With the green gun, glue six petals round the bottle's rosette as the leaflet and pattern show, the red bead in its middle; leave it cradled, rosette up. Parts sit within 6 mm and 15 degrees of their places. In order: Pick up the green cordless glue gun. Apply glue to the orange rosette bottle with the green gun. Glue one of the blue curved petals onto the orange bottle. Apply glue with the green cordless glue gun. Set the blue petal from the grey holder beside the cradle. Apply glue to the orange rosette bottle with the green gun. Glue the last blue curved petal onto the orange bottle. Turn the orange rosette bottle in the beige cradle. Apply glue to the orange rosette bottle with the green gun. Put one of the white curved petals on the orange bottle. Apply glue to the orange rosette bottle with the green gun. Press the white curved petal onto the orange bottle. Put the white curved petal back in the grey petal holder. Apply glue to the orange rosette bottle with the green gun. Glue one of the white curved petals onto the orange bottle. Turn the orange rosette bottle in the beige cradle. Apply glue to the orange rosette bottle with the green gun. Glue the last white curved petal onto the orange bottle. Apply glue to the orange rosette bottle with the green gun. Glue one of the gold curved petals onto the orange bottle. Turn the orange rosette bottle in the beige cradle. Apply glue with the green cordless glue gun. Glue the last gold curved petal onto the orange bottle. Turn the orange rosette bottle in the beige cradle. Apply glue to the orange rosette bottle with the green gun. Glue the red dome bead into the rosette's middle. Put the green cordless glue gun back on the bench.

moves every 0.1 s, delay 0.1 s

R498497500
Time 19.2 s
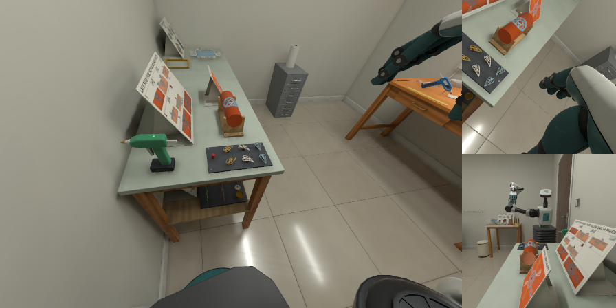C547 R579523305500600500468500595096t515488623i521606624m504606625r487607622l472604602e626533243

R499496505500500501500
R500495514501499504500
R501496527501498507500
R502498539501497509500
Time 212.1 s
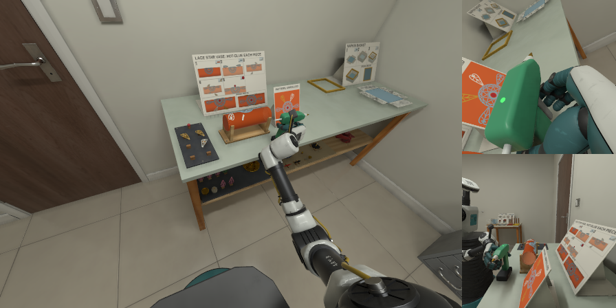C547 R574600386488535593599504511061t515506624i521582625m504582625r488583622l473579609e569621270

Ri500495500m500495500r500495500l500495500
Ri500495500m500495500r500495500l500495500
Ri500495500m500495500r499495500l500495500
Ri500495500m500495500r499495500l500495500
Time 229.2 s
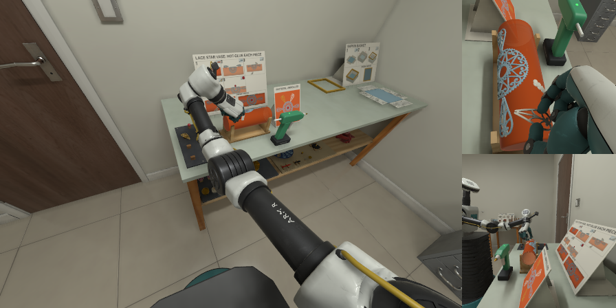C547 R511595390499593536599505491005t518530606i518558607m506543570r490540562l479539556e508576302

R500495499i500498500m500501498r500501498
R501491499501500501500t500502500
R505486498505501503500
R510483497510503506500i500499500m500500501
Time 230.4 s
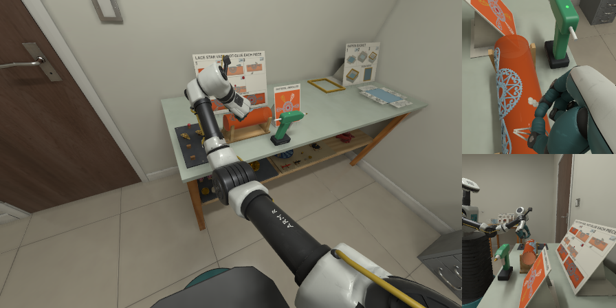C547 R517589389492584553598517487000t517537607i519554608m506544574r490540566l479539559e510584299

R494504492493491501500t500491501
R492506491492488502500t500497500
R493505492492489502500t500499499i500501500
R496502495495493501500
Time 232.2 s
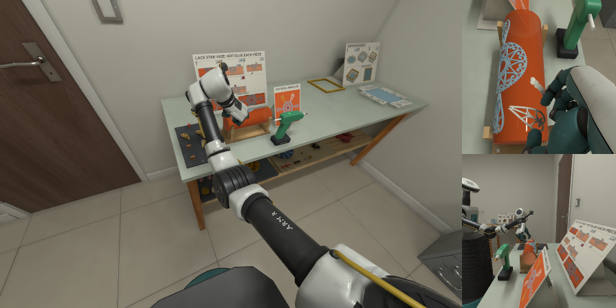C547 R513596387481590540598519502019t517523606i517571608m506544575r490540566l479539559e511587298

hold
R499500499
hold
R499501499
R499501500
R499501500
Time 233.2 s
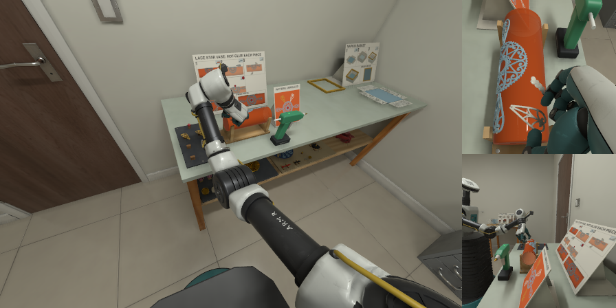C547 R512597388482589541598519502019t517523606i517571607m506544575r490540566l479539559e511587298

Rt500505500i500496501
hold
Ri500496501
Ri500495500
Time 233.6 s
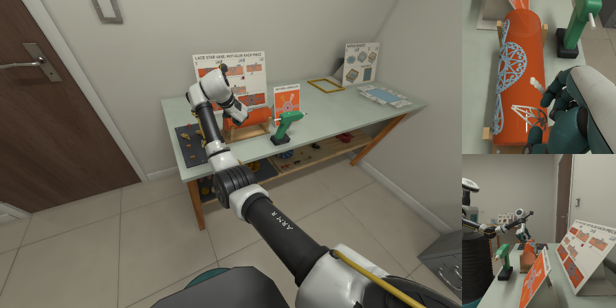C547 R513597388482589541598519502014t517527606i517568607m506544575r490540566l479539559e511587298

R498500499t500501500
Rt500497500i501496501
Ri501496501
R498500500
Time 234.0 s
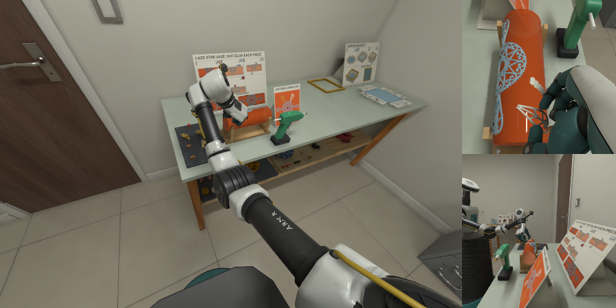C547 R513597387482589541598519502012t517527606i518564607m506544574r490540566l479539559e511587298

Ri500496500
Rt500499500i500495500
hold
hold
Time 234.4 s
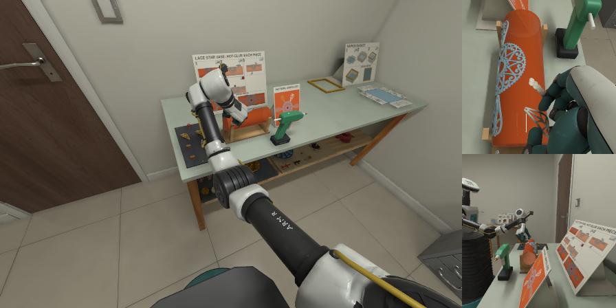C547 R513596388482590541598519502013t517524606i518562608m506544574r490540566l479539559e510587298

R497500500i501495500
hold
Rt500502500i500498500m500500499
R497500500t500504499i500497498m500500497r500500498l500500498
Rr500500497
Rm500500497l501500497
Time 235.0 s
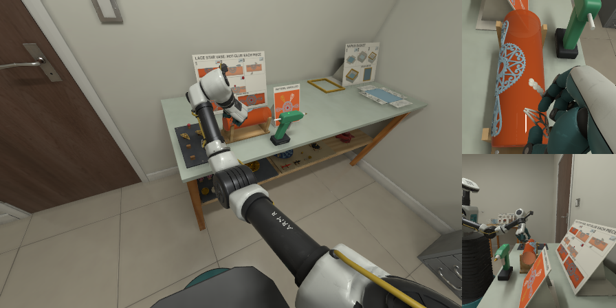C547 R512597388482589541598519502010t517527606i518560607m506544573r490540565l478539558e510587298

Rt500501500i500498500m500500497r500500497
Ri500498501m500500497r500500497l501501498
Rt500501500m500500497l500501498
Ri500498501m500500497r500501498
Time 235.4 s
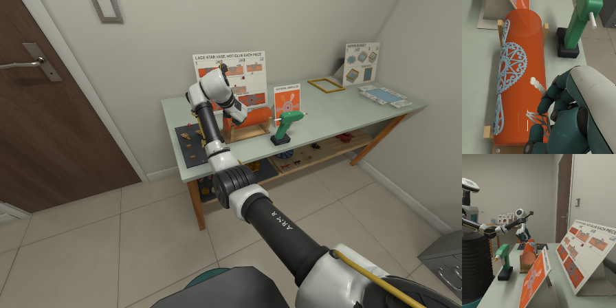C547 R512597387482589541598519502007t517529605i519558606m506544569r491540561l479540555e511587298

Rt500502500i500498500l500501499
hold
Ri500498500r499501499l500500499
Rt500502500
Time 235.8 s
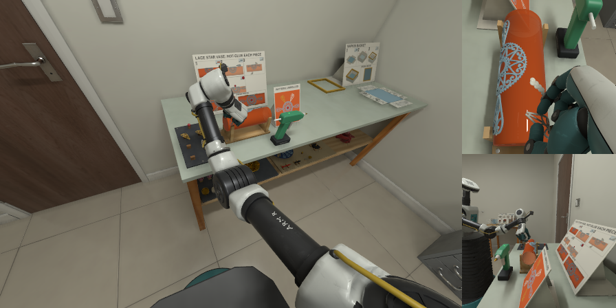C547 R512596387482589541598519502005t517530606i519557607m506544566r491541560l479541554e511587298

Ri500497500
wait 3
R499499499
R499500499
hold
R499499499
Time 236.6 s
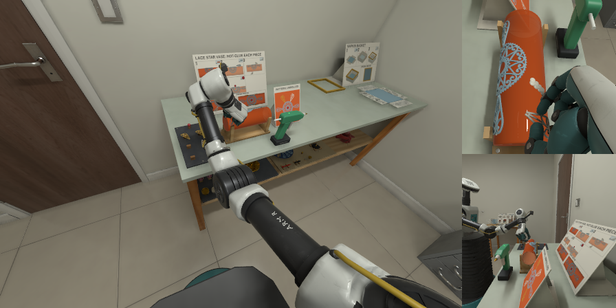C547 R512596387481589541598519502004t517531606i518557608m506544566r490541559l478541553e511587298

hold
R499499498
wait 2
R500498498
R500497498
R500496498499500499500
R499496499498500499500t500500499
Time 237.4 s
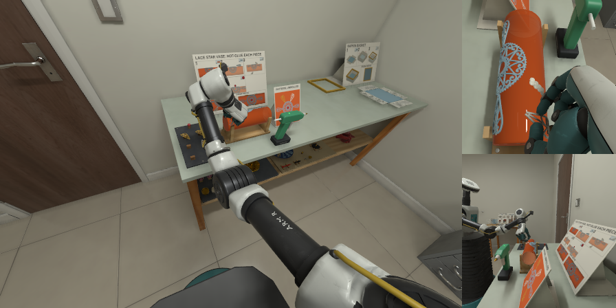C547 R512596387481590540598519502004t517531607i518557608m506544566r490541559l478541553e511587298

R499496499497500498500m500500501r500500501l501500501
R499496500497500498500
R500495500497500499500t500502499i501497498
R500496499498500499500m500500501
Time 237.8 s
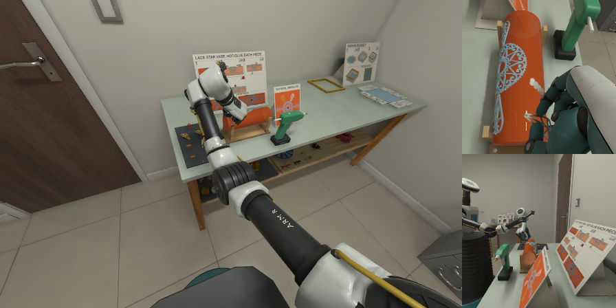C547 R512595387484592536599517502004t517531606i519556607m506544567r490541560l479541554e510584299

hold
hold
R499498499i500498500
hold
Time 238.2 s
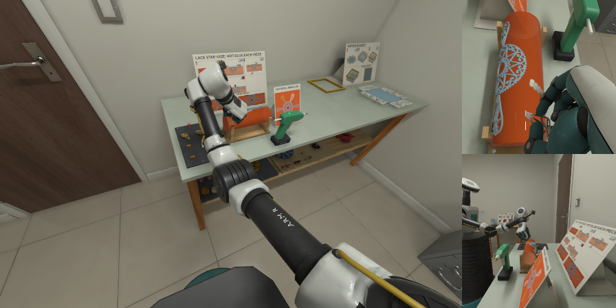C547 R513595387484592535599516501003t518531606i519555607m506544568r490541560l479541554e510583300

hold
R500496498
R500494497
R500488496499499500500
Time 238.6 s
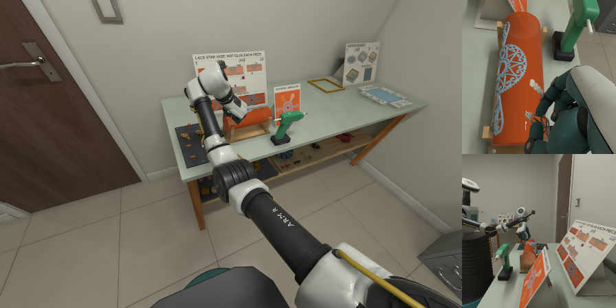C547 R512594387484592535599517501002t518532606i519555607m506544568r490541560l479541554e510583300

R499484495498496500500t500502500i500498500
R497481492497486499500t500504501i500497501m500500507r500499506l500498505
R496485492496482498500t500504501
R497492494497487498500t500504500
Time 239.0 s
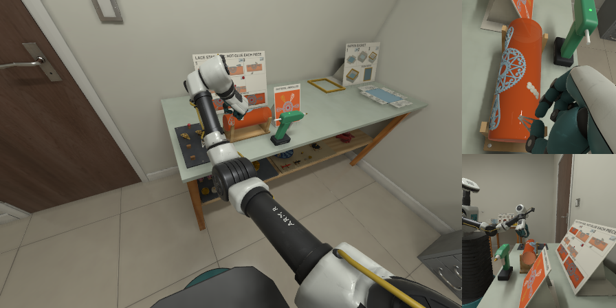C547 R512589385481593530598516512000t517535606i519552608m507543571r490540563l479539557e510582300

Rt500504500
Rt500504500
Rt500504500
R500498498501500500500t500494500i499510500
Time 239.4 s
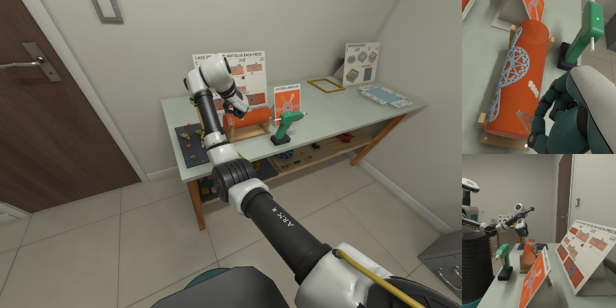C547 R511588384480594527597515519000t517539607i519552608m507544574r490540566l479539559e510582300

R500499495505502500500t499482500i498521499
R499500492510504499500t499483501i498519499
R498502489516507499500t499488501
R498504488520509499500t500496499
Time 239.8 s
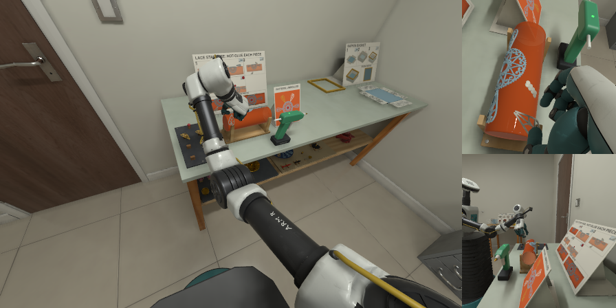C547 R511589383482592536598513517019t517524607i517571608m506544575r490540566l479539559e509586298

R499509486522510499500
R499511488522509499500
R499513491519508499500
R499512495515506499500
